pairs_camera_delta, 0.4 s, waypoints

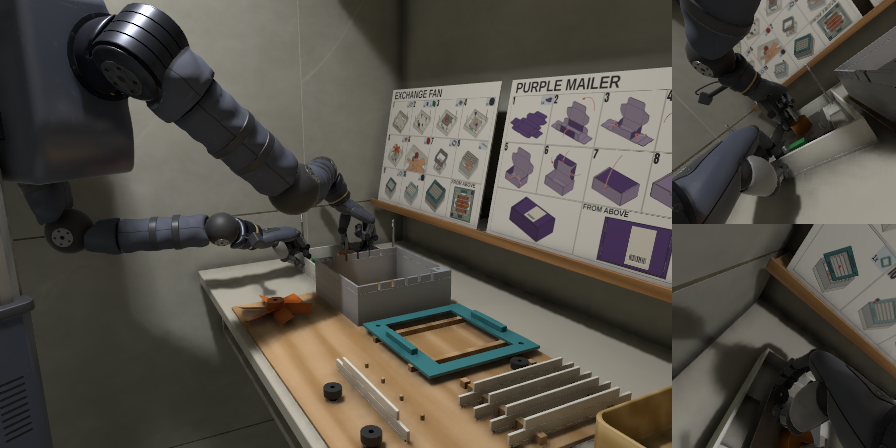R 48 62 1322, -5 98 18, 93 -2 37, 27, tips 11 26 124, 24 67 125, 6 70 126, -10 41 58, -22 39 53. L -83 98 1250, 44 77 46, -67 62 -39, 0, tips 13 -51 119, 16 -62 124, 7 -45 63, -10 -43 56, -22 -42 51. Base. Camera 1189, -3 -98 -22

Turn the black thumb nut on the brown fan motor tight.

R: position x=+2 y=+1 z=+0 rotation rx=-1.1 ry=-44.8 rz=-10.1 grip=-8 thumb thumb_x=+3 thumb_y=+4 thumb_z=+1 index index_x=-1 index_y=-6 index_z=+0 middle middle_x=+0 middle_y=-7 middle_z=-1 ring ring_x=+0 ring_y=-1 ring_z=+7 little little_x=+1 little_y=+0 little_z=+6 | L: position x=+1 y=+9 z=+3 rotation rx=-0.4 ry=-0.3 rz=+0.8 thumb thumb_x=+13 thumb_y=-29 thumb_z=-20 index index_x=+15 index_y=+53 index_z=-42 middle middle_x=+0 middle_y=+0 middle_z=+0 ring ring_x=+0 ring_y=+0 ring_z=+0 little little_x=+0 little_y=+0 little_z=+0 | base forward=+0 left=+0 turn_left=+0.0
